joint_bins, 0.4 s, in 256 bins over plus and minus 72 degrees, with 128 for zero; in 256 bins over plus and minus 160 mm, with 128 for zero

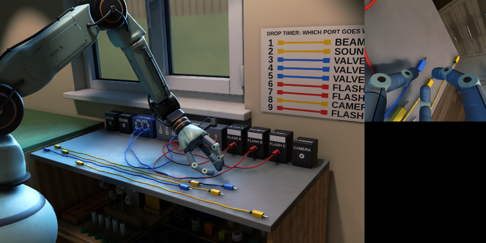R joints 11 42 103 105 -49 27, 447 -288 61, -4 -76 -65, -88 -28 38, 25, tips 0 -20 147, 18 10 147, -18 10 146. Torso joints 236. Base. Camera -403 -844 484, 76 60 -27, 61 -79 -6

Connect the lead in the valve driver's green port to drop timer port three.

130 130 127 127 129 128 45 128 128 128 128 128 128 128 128 128 128 128 128 128
